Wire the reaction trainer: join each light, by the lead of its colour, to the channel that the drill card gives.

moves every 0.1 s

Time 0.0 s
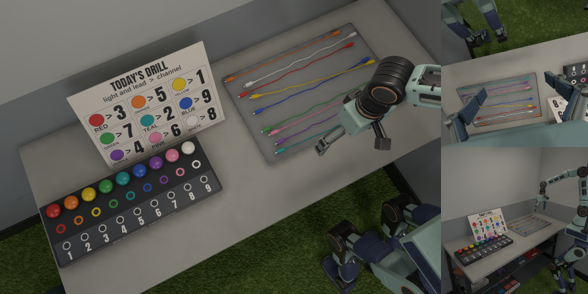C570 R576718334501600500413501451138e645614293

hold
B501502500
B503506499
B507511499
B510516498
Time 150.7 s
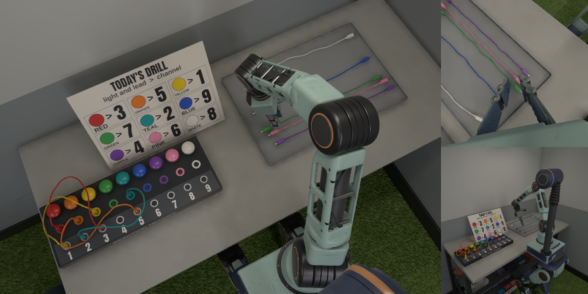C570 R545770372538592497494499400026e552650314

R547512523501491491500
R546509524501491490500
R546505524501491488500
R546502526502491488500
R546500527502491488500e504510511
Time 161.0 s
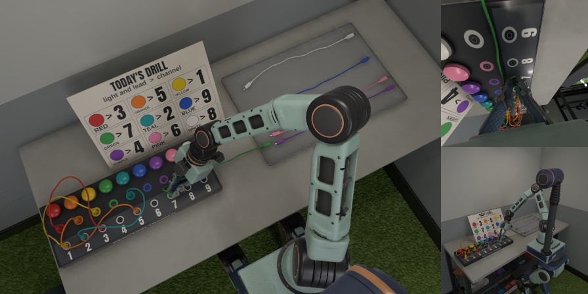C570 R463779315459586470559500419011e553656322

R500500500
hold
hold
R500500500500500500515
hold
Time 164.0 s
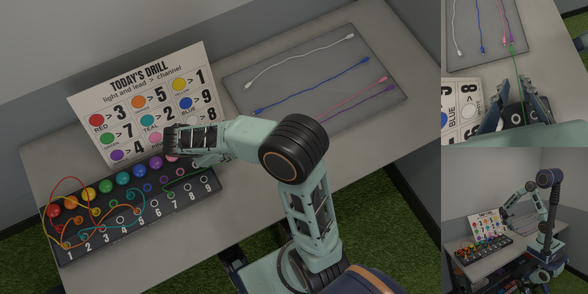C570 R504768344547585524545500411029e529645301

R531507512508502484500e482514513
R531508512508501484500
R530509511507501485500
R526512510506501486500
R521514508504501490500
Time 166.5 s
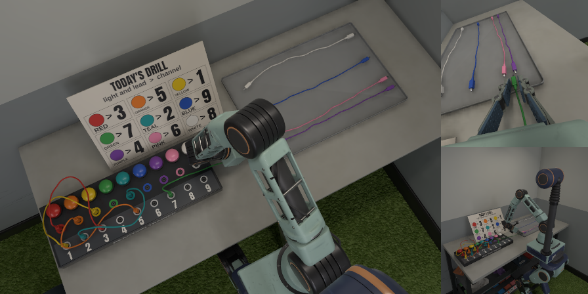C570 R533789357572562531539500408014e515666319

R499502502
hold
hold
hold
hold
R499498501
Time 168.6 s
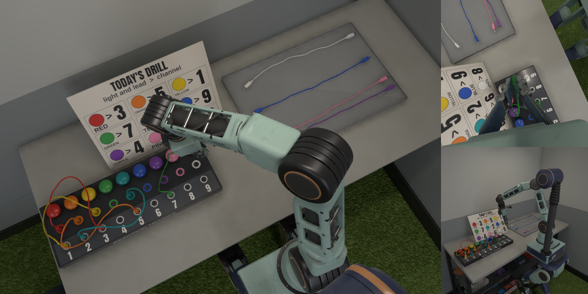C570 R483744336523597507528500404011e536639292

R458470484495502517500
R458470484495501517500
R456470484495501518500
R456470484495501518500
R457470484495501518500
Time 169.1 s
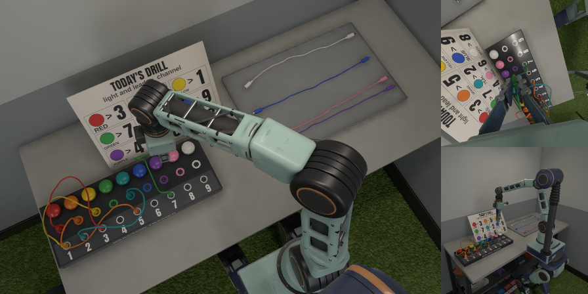C570 R459727326491600497526500404011e539637286

R457472484496501518500
R457473484496501517500
R457477484496501516500
R456487483496501515500
R456498482497500513500
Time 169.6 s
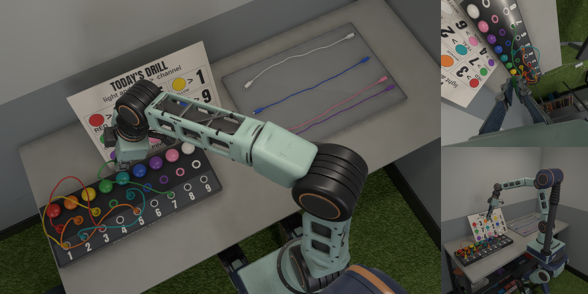C570 R435716316463592490525500403011e540636284

R456509481498499511500
R458517481498499509500
R465525484498500507500
R473530488499500505500
R484534492
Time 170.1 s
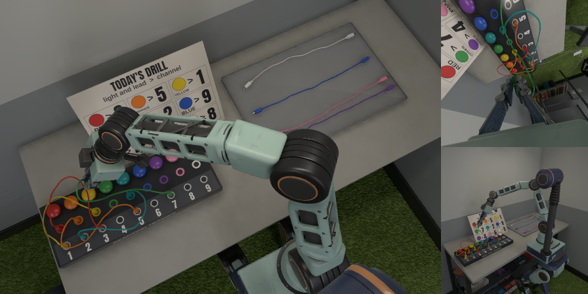C570 R416728308452586487526500403011e532640292

R492539496500500501500
R497540499
R499540500
R499541500
R499541500
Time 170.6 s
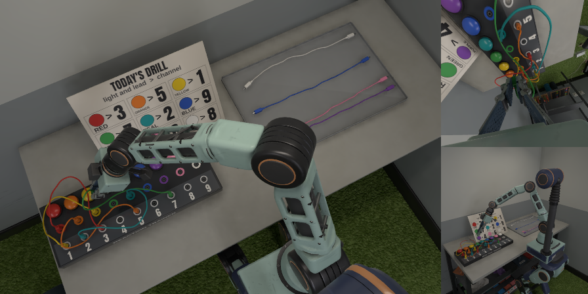C570 R414750307451586487526500403011e525646300

R499539500
R499539499
R499535500
R500531500
R499520499
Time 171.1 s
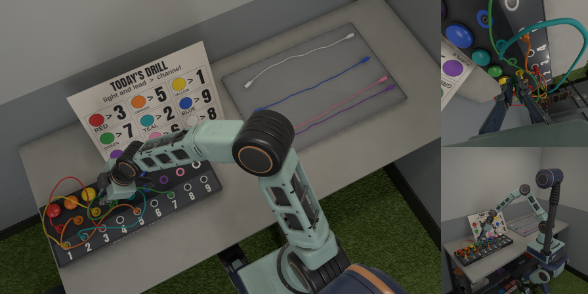C570 R414769307451586486526500403011e518654307

R500512500
R500506501
R500501500
hold
hold
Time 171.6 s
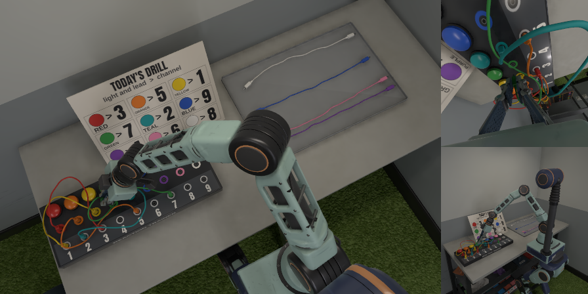C570 R414771307451586487526500403011e516655308

hold
R504504500
R508508500
R510509500
R510509500
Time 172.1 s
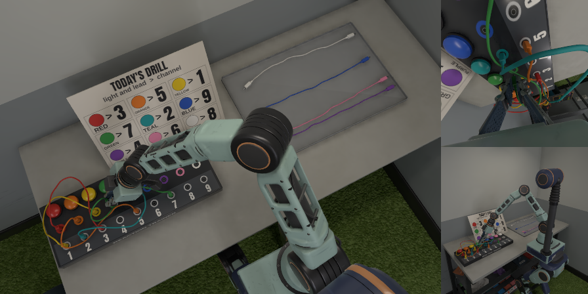C570 R417774307451586487526500403011e517655309

R506510500
R502511500
R500512500
R500511501
R499514501
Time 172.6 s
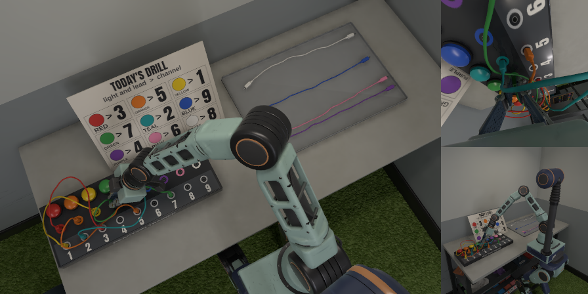C570 R418778307450586487526500404011e517657311

R499516501
R500513500
hold
hold
R500506501
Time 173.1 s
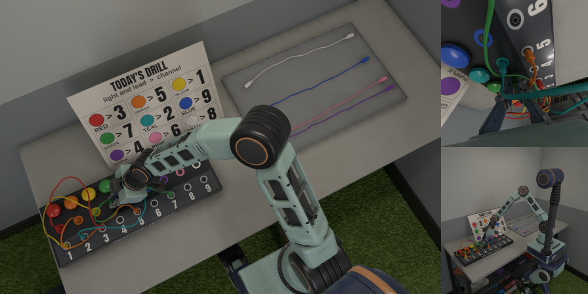C570 R418779307450585487526500404011e516658312

R500501501
R500500501
hold
hold
R500500501500500500510
R500500501500500500509
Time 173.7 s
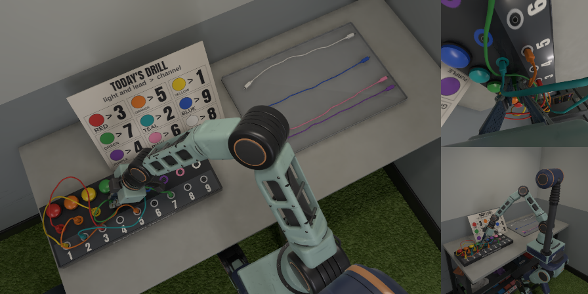C570 R418779307451586486526500404011e516658312

hold
hold
R500496499
R500490499
R500482499
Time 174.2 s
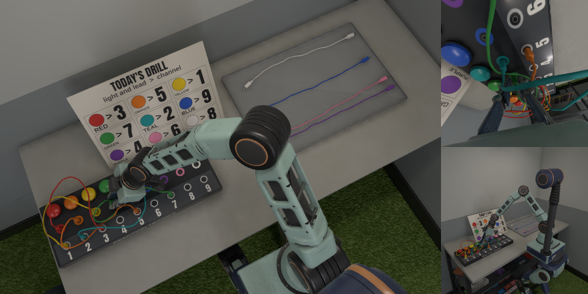C570 R418777307451586486526500404020e517657311

R500475500
R500471500
R500470500
R500473500
R500480500
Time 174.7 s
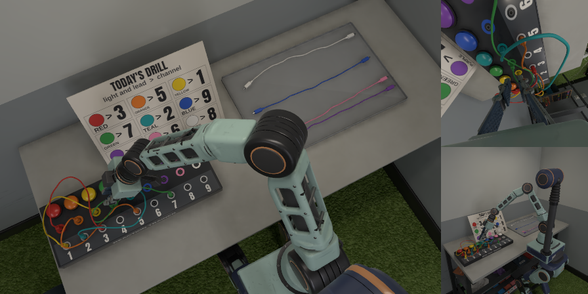C570 R418762307451586487526500403020e523650305

R499488500
hold
hold
hold
R500500500
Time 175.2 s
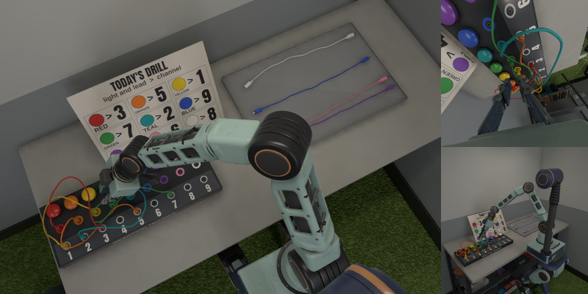C570 R418759307451586486526500403020e524649304

R500500500500500500506
hold
hold
hold
R500499500
R502496500
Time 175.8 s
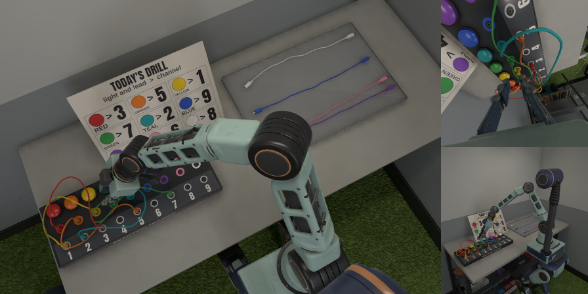C570 R418759307451586486526500403026e524649304

R504492501
R507485502
R510477502
R511467502
R511461503
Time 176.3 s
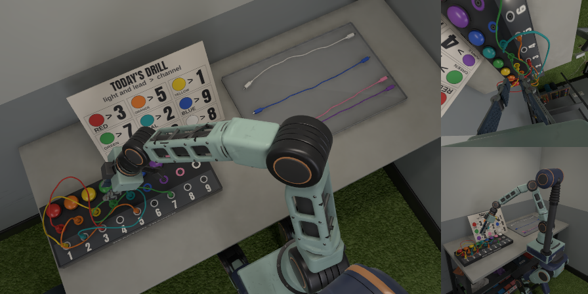C570 R423746308451586487526500403026e531644300

R509456503
R508454503
R514460505501500497500
R522470509501500494500
R531484514502500491500
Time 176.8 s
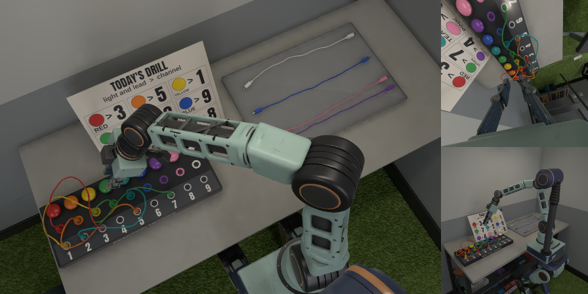C570 R431725312456589488526500403026e540637288

R540495519502499488500
R546502522503499486500
R548505523504500486500
R550506523504500485500
R549506523503500484500
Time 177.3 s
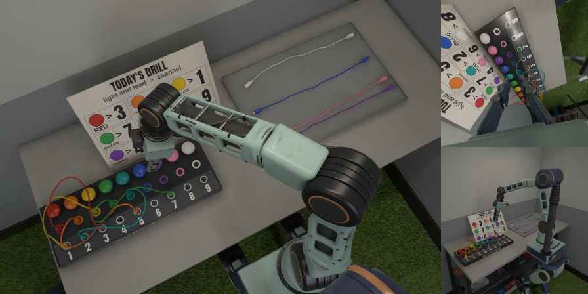C570 R457726324479598495526500404026e543635283

R550506524503500484500
R550506523504500485500
R549507522504500485500
R549508523504500485500
R549511524504499486500
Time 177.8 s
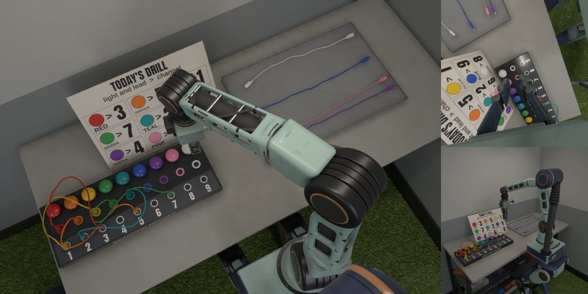C570 R483730337506600502527500404026e545635282

R549512522503499487500
R549514522503499487500
R548515522504498488500e505501508
R546515522504498489500e505502509
R547516522503499488500
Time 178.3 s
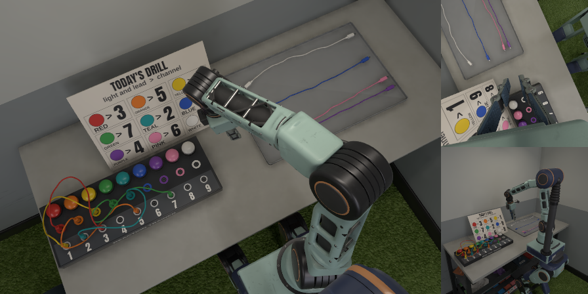C570 R509737349527596508529500404026e547635285

R546515521503498488500
R547515522504498489500
R548515522504498489500
R546515522504498489500
R546515522504498488500
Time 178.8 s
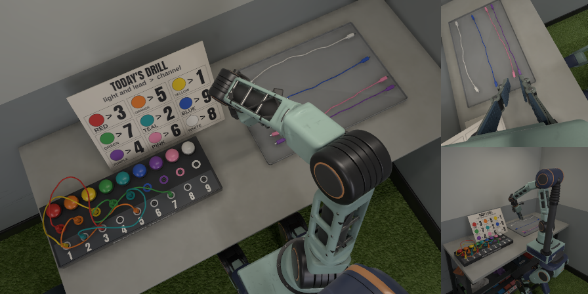C570 R535746362546587516533500405026e548637291

R547515522504498488500
R546514522505498489500
R547514521505499490500
R547515521504498490500
R547515521504498491500
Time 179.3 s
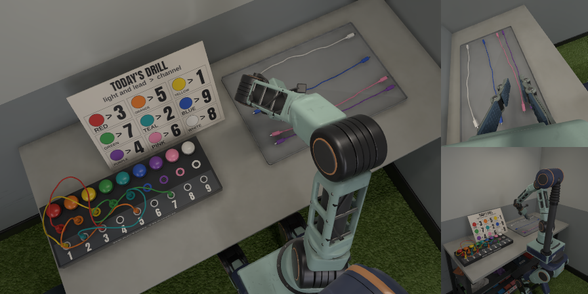C570 R561754374561576523536500407026e549641300

R547514520504498492500e509509518
R548514520503498493500
R548515521503498494500
R547514520503497495500
R547513519503497494500
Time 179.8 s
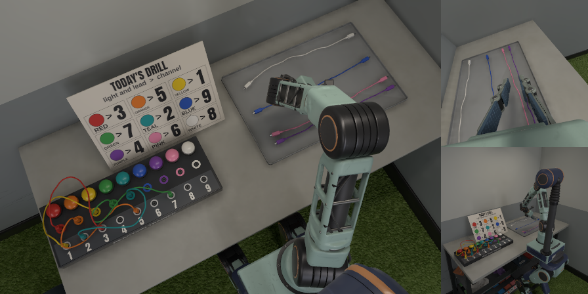C570 R587761385569566529539500408026e555646310

R548514519503498494500
R547514520503498495500
R548514520503497495500e516517519
R547514520503497494500e517518519
R548514520503498494500e516521520
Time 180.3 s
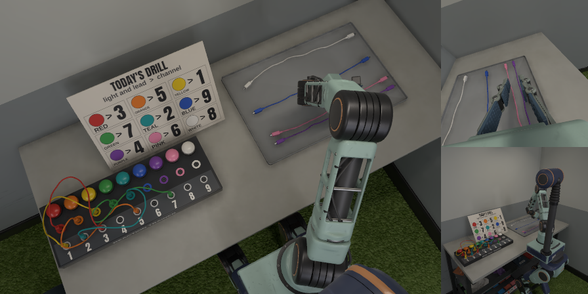C570 R613769397574557535543500409026e562655321

R546515519503498495500e516522519
R544516518503498496500e516523518
R537518516503498496500e515523517
R528519513502498497500
R517516507
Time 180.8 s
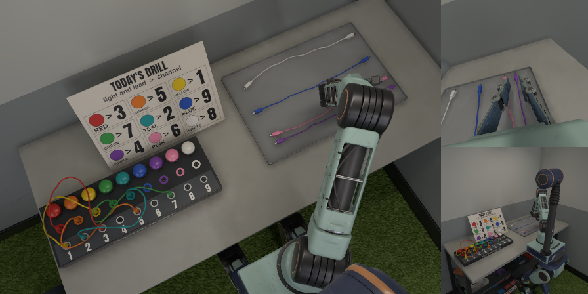C570 R632778405577551538545500411026e570668331

R508511504501499499500
R502505502
hold
hold
R506504503500500500497
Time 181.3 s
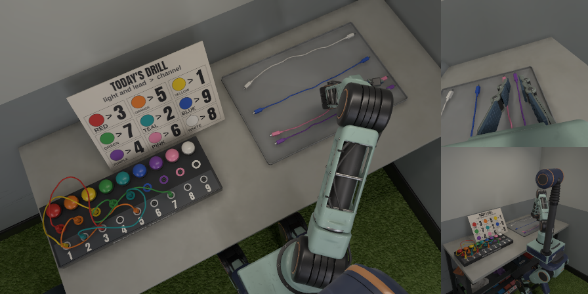C570 R634780406577550539545500411026e571671332

R514508507
R521514510
R523516511
R518515509
R509513505
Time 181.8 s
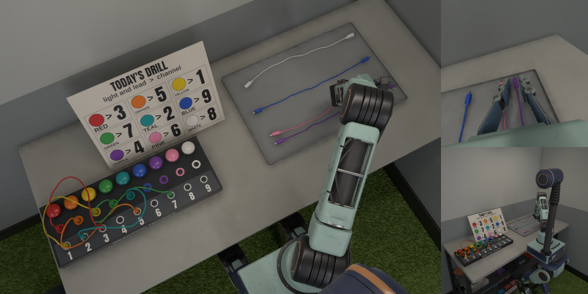C570 R643788411577550539545500411023e575679337

R504509502
R502507501
hold
hold
hold
R500501500500499501477
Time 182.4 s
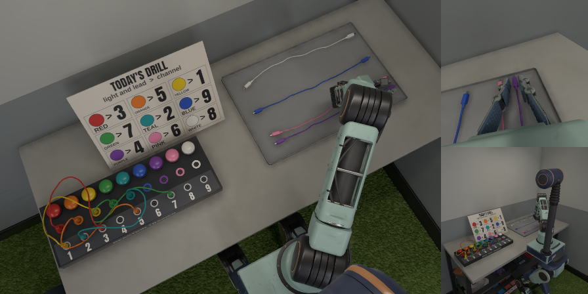C570 R644790412577550539545500411023e576682338

hold
hold
hold
hold
hold
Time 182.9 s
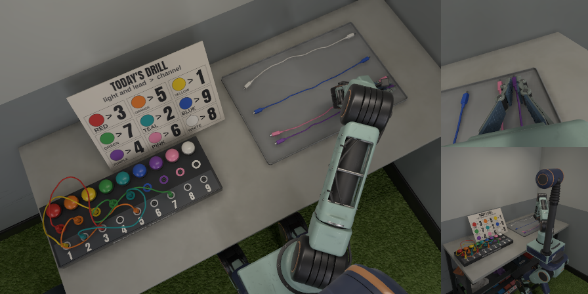C570 R644790411577550540546500411011e577681338

R499501500
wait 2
R500497500
R498493500
R493487498500500501500
R486483495499500503500
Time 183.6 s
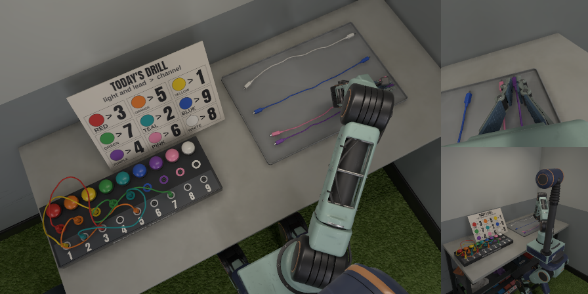C570 R643787411576551540546501411011e576678336

R475482490497499505500e494472484
R464482486496498507500
R457484483495498508500
R453486482494497510500
R450487482494497510500
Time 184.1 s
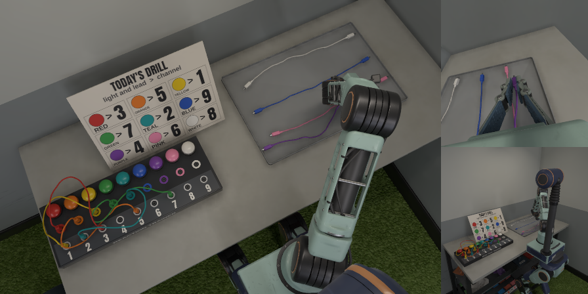C570 R623778403567563539550501413011e570662326

R450487481494497510500
R451488482494497510500e492476476
R451487482494498510500e495478476
R451487481493498509500
R451488481493497509500
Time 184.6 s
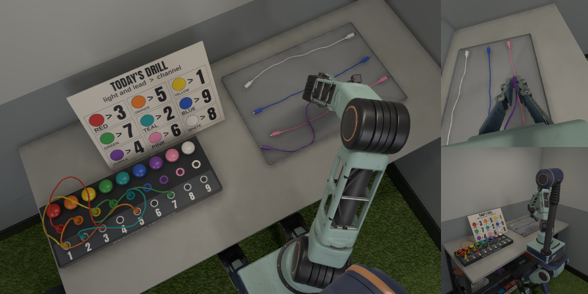C570 R596771392552578534554500416011e565648312

R451488481493497510500
R451487481493497510500
R451487481493497510500
R451487481493497510500
R450487481493497510500
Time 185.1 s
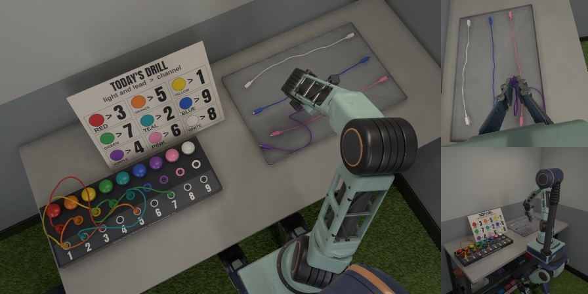C570 R569763381536589527559500420011e561641300

R451487481493497509500
R450487481493497509500
R451487482492498510500
R450487482492497510500
R450486481492497509500e500499495
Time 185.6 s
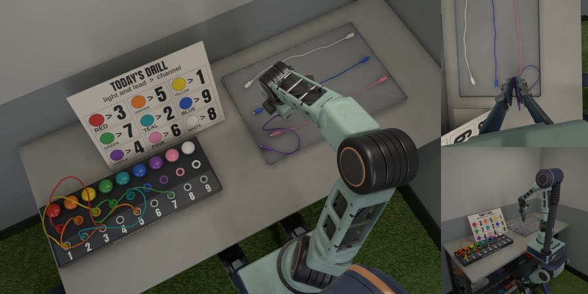C570 R543756370519597516564500423011e559638293

R450487480492497509500
R451487481492497509500
R450486480492497509500
R451486478493498509500
R455486475494498508500
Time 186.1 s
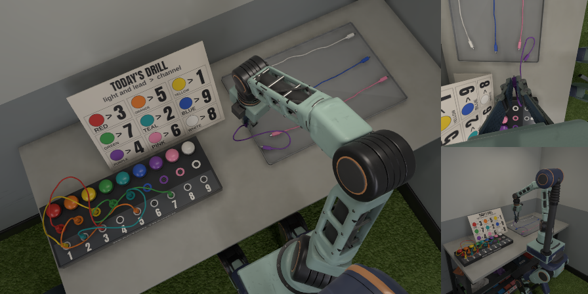C570 R516749358504600503568500426011e557637291

R458485472494497506500
R459485468495497505500
R460486465495498505500
R462486464496499504500
R462485464496498504500
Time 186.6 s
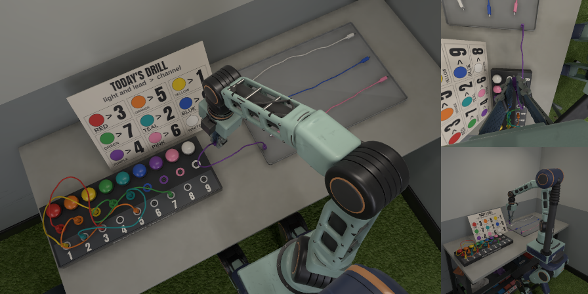C570 R494741340495600495570500429011e552635284

R462485464496498504500
R463485465495498504500
R462485465495498504500
R461485464496498504500
R462485465496498504500
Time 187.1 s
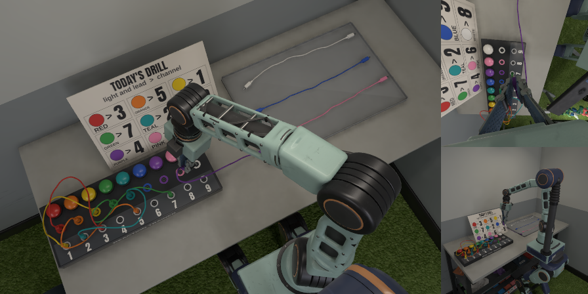C570 R474732320489599488573500432011e549634280

R462485464495498504500e496501504
R463485465495498504500e496502507
R462485464496498505500e494502508
R462485464496498504500
R462485465495499504500
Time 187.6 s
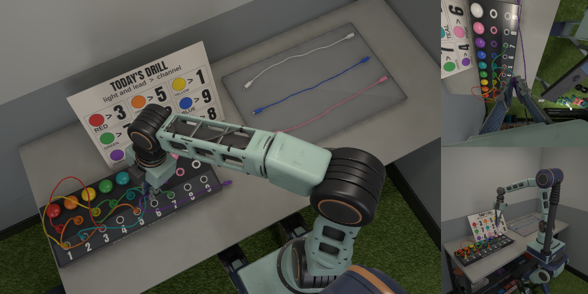C570 R453724300483597480576500435011e545635283

R461485465495498504500
R462485465496498504500
R463485464496498505500
R463485465495499505500
R466486468495499504500
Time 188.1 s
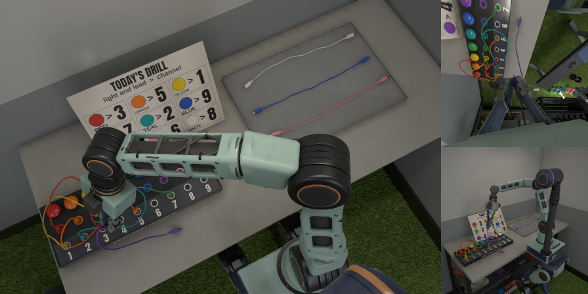C570 R433716280478593472578500437011e535638290

R471488474496498504500
R485492487496498504500
R501497503496498504500
R517503520495498504500
R528508531496498503500
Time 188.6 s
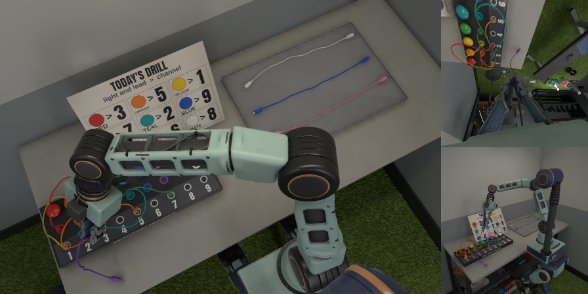C570 R428713276473589464580500440011e535640293

R532513537497498502500
R529519536497497502500
R524527535
R519533534499499500500
R516537533500499499500
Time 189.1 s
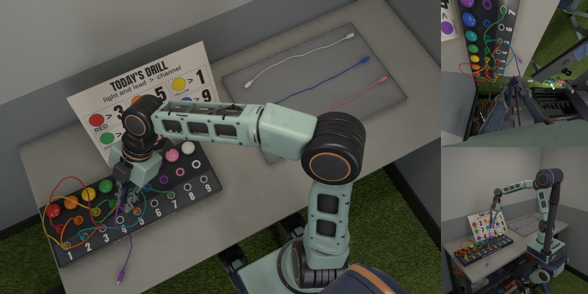C570 R442725296471586458582500443011e544642301

R513537531
R508524518501499500500
hold
R500499500
hold
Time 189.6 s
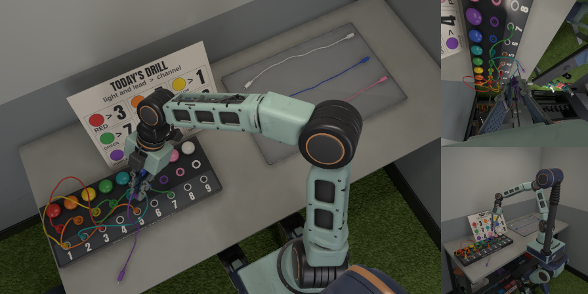C570 R446735304472587458583500444011e545646308

hold
R505518514
R511535528500499500500
R514542534
R513541533
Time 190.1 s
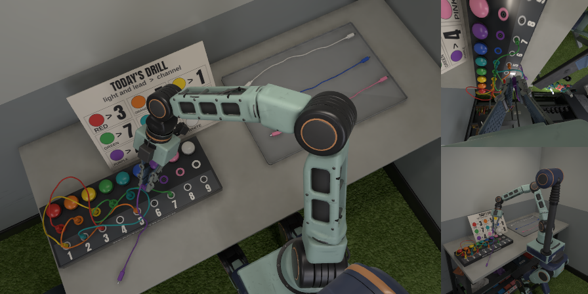C570 R450748314473586457584499445011e545652317

R512540530501499500500
R511539528
R510536523
R507530516
R504520509
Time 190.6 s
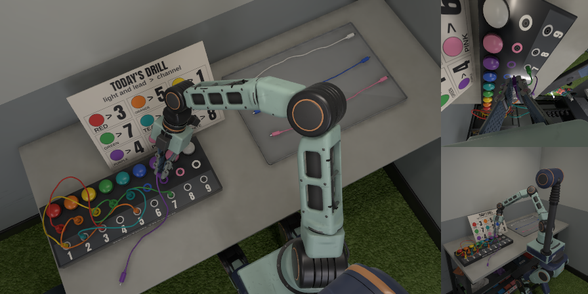C570 R455768327473586457584500446011e545664329

R501511503
hold
R500501500
hold
hold
